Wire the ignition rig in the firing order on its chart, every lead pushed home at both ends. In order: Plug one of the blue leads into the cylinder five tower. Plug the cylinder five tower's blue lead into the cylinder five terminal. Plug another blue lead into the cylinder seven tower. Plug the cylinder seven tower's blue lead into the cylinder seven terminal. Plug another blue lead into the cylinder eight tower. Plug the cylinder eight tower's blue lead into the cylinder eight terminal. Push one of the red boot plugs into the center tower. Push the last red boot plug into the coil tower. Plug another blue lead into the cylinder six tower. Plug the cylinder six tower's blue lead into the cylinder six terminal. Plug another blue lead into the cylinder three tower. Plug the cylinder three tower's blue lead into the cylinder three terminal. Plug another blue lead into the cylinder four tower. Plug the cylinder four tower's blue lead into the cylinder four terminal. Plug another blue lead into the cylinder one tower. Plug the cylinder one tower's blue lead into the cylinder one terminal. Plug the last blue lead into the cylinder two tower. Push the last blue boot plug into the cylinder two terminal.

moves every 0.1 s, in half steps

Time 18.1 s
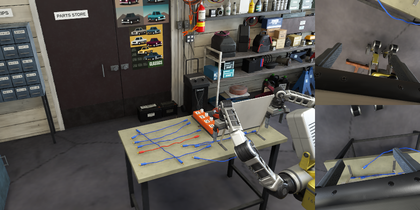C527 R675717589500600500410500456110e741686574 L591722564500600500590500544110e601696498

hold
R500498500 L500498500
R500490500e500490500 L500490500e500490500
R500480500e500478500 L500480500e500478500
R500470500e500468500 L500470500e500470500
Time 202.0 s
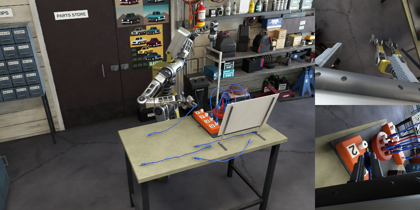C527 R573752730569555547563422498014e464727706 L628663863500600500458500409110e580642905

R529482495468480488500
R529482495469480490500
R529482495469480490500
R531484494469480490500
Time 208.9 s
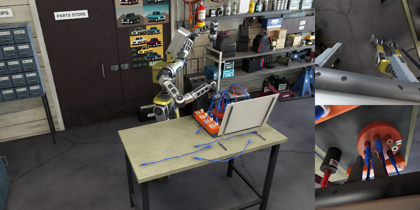C527 R619751727530595507475501597021e539724701 L628663863500600500458500409110e580642905

R459490488491498534500
R458494491490500535500e522466499
R458496491490500535500e520458496
R458496486490500535500e516458496
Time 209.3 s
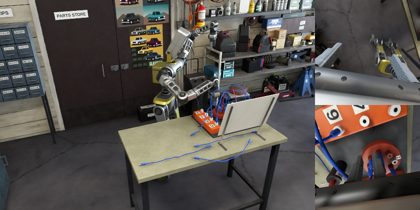C527 R610749725505600501474501596021e544717701 L628663863500600500458500409110e580642905

R458496486492500536500e518462499
R458496489492500536500e516464500
R458496489491500534500e515456499
R458494489490500535500e512446498
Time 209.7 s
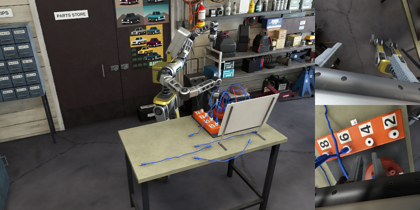C527 R601748723479598494474500596021e547708700 L628663863500600500458500409110e580642905

R455490488490500531500e506438494
R459472493493494508500e482434480
R463458491497486486500e454436466 Le502500499
R454472470496480477500e423446455
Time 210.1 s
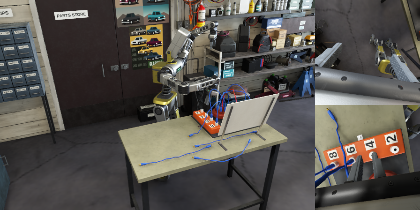C527 R592743721471595488469503595021e543695696 L628663863500600500458500409110e580642905

R446494443494478476500e402452454
R444504423492476477500e393472458
R443506417489476476500
R442508411488476474500
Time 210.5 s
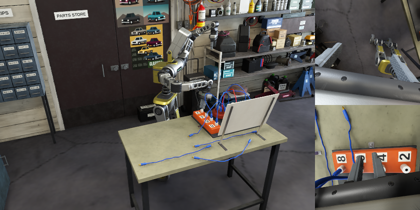C527 R583747709479596480452508588021e526690689 L630663863499600500458500409110e580642905

R440508403489480476500 L487496498
R440508398490482478500
R488496500499500498500 L484492500 B500500500
R501486527507512492500
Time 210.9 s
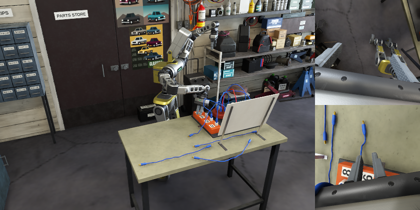C527 R575753697471588463434510574021e525693688 L630663863499600500458500409110e580642905

hold
hold
L497500499
R500492496
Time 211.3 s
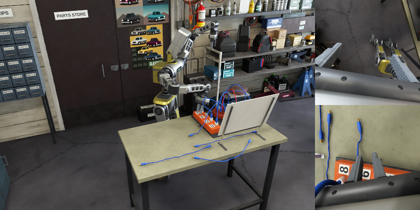C527 R575753699474591467435509576021e524693688 L629663863500600500458500409110e580642905

R501494497
R500496496
R500498496
hold
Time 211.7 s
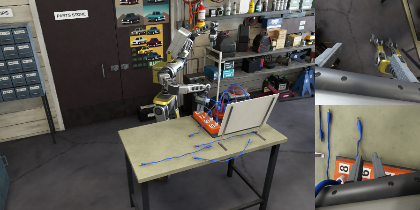C527 R576753699475591467436510576021e524693688 L629663863500600500458500409110e580642905

R503496496
R503498496
R504498498
hold
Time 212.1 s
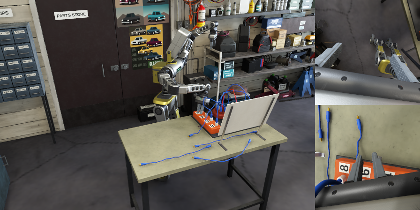C527 R576754700476592468436511576021e524693688 L629663863500600500458500409110e580642905

R504500498
R504502503506502490500e490492499
R507504521511500494500
R507508546518496499500
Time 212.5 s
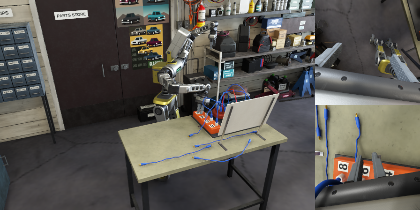C527 R577754702477593470436509577021e525692688 L628663863500600500458500409110e580642905

R495512569525492504500
R480514580530488509500
R471510575528488510500
R469506560523492508500
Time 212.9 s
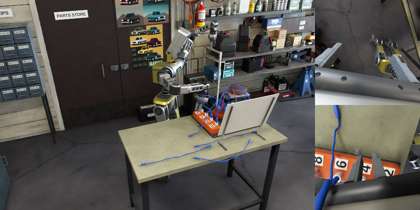C527 R575756715473595484431493572021e527695689 L628663863500600500458500409110e580642905

R482502533514496504500
hold
hold
R497502499499488494500
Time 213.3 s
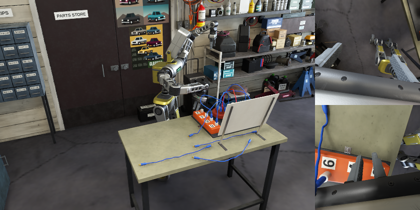C527 R571757721471595491430485569021e526696689 L628663863500600500458500409110e580642905

R493502499499476485500
R493502499497472481500
R496502500497472481500
R496502500496472484500
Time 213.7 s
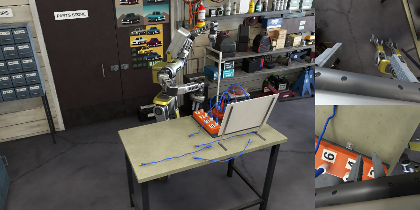C527 R570757721485598485416496554021e521696687 L628663863500600500458500409110e580642905

R496502500494472485500
R496502500494470485500
R495502498492470486500
R493502499491472487500
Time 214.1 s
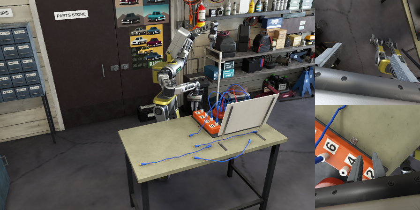C527 R569758721500598478407508535021e515696686 L628663863500600500458500409110e580642905

R492502502491472487500
R489504501490472485500
R486504499489474488500
R488502500493484492500
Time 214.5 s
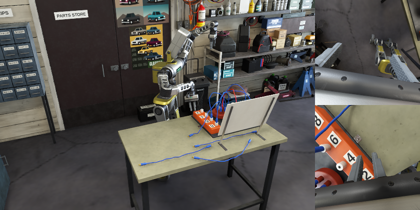C527 R567759721515595472403519514021e509697685 L628663863500600500458500409110e580642905

hold
hold
hold
hold
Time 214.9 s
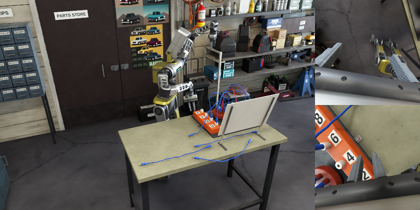C527 R566759721517594472403521511021e507697685 L628663863500600500458500409110e580642905

R493494479496506505525
R486488453489514508500
R479484432484522513500e483488498
R473482421484526516500e484488500
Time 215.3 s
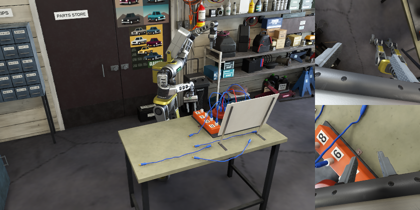C527 R563756710506593463403515521046e505696685 L628663863500600500458500409110e580642905

R472480415482528517500e481492499
R471482413479528516500e485496501
R472490411479528516500e489498501
R473500410480528518500e497502499
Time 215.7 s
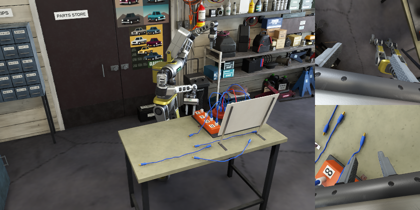C527 R556753691486586451409508540046e501694685 L628663863500600500458500409110e580642905

R476514410480528518500e509504500
R481530415480528518500
R486548421478526519500
R493562433477524517500
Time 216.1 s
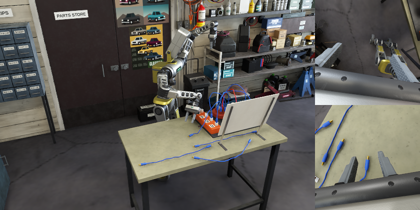C527 R552761673463574444418503557046e505696685 L628663863500600500458500409110e580642905

R506568460479522516500
R516570484483520514500
R523560504488514511500
R520546512492508507500
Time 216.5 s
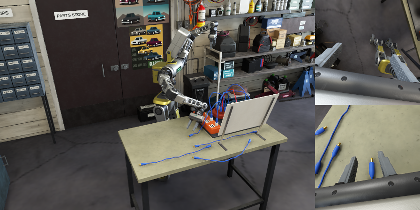C527 R555774670449563442426502567046e521704688 L628663863500600500458500409110e580642905

R512524509
R504508503
hold
hold
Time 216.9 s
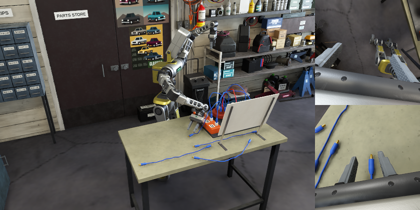C527 R556776671448563442426502568046e524706689 L628663863500600500458500409110e580642905

R500520500499498503481
R500540500497498506500e526516511
R500544500497498506500
R501534502497498504500
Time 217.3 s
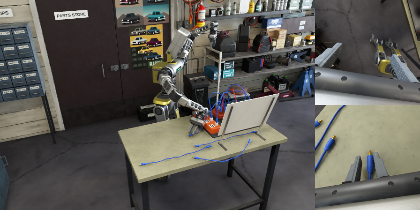C527 R556784671447560440425501567027e528709690 L628663863500600500458500409110e580642905

R498528501499498503500
R498522501
R500512500
hold
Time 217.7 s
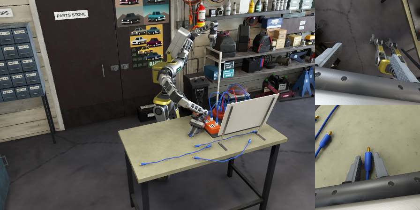C527 R556788671447559439425500566027e529712692 L628663863500600500458500409110e580642905

hold
R500500500500500500473
hold
hold
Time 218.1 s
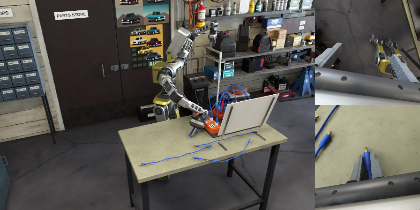C527 R556788671447559439425500566015e530712692 L628663863500600500458500409110e580642905

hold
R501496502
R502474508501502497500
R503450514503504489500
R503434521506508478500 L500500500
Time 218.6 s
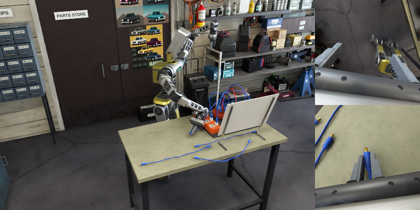C527 R557782673448561441426502567015e527709690 L628663863500600500458500409110e580642905

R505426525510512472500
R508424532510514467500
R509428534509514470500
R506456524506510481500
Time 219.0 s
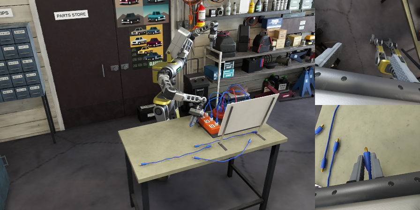C527 R558766679459576449434514574015e516701686 L628663863500600500458500409110e580642905

R502486508
R500500500
hold
hold
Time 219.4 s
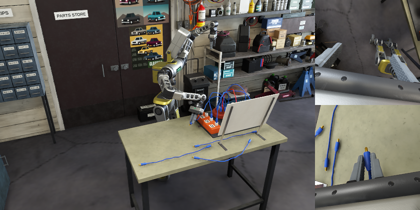C527 R558764680460577451436515575015e515700686 L628663863500600500458500409110e580642905

hold
hold
R500502500
hold
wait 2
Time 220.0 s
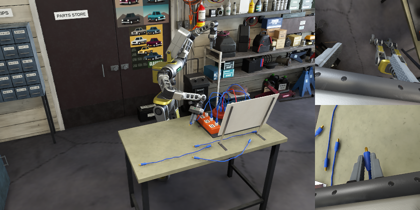C527 R558765680460577451436515575015e515700686 L628663863500600500458500409110e580642905

R511492524503502494500
R524482548507506485500e513492502
R537474571509512479500e519486501
R543470583512514475500
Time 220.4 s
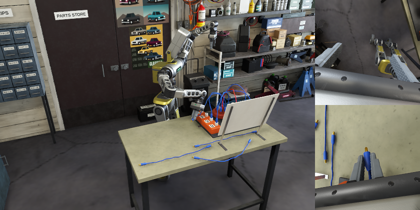C527 R563761690466583456441518579015e517699687 L628663863500600500458500409110e580642905

R545468591512516473500
R546468593511518471500
R547468595511518471500e542478509
R549468594511518474500e546472513
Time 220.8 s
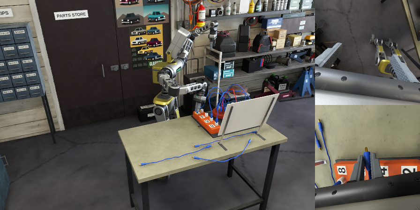C527 R575753712482593468458522588015e525696688 L628663863500600500458500409110e580642905

R549466594511518474500e551484518
R549468594510518472500e553492521
R551470593508518473500e556494524
R557472592509518475500e562494530
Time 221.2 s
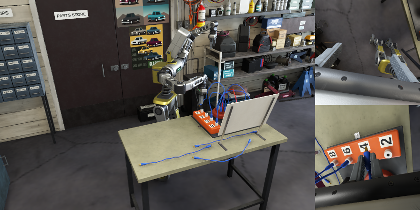C527 R584747730495597474472523593015e537694692 L628663863500600500458500409110e580642905

R564478588507518476500e570492539
R571484584507520476500e566492541
R576488581507520476500
R580492575507518476500
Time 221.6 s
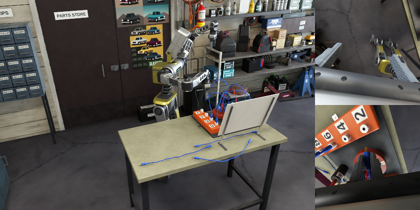C527 R601743751511597480493521597015e552692702 L628663863500600500458500409110e580642905

R584494570506518474500
R587500567504518475500
R593502561504518475500
R599504551504518475500
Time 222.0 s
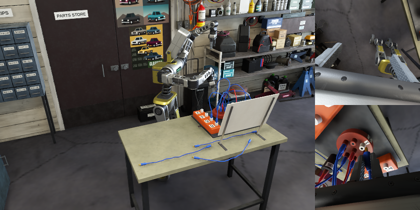C527 R621743765525595481510517598015e564693715 L628663863500600500458500409110e580642905

R603508535504518475500
R607512517505518477500
R607514492505518477500
R604516470504518475500
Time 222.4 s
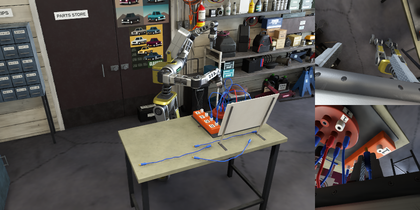C527 R644745767539590480526511596015e571697726 L628663863500600500458500409110e580642905

R600520454504518475500
R596520445503518476500
R589522442501516477500
R578528446502514478500
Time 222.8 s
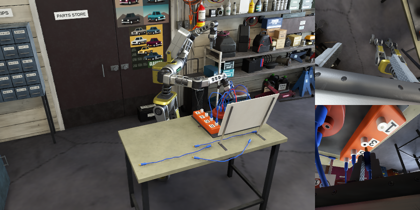C527 R663750756550583476540503592015e574701732 L628663863500600500458500409110e580642905

R558534457
R538536470499504494500
R520536482
R507530492e499510507
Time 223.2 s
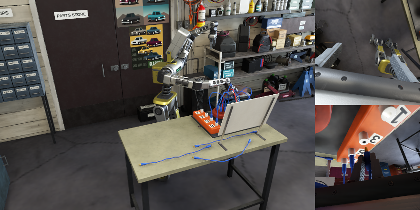C527 R671757751553581474543501590015e575706737 L628663863500600500458500409110e580642905

R500518496e501504502
hold
R500502500
hold
R500502500
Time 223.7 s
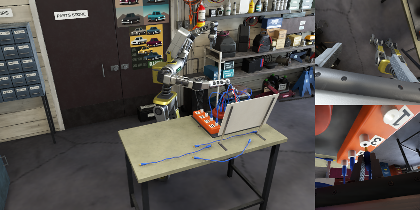C527 R671759751553581474542501591015e575706738 L628663863500600500458500409110e580642905

R499506498502498499500
R499510498
R501512497502500499500
R501514497
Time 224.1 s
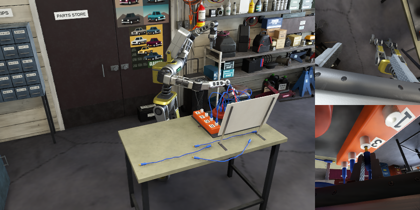C527 R671761751553581475542500591015e575707737 L628663863500600500458500409110e580642905

R499528498503500501500
R497540499502500504500
R495546498503500505500
R495548498503502505500
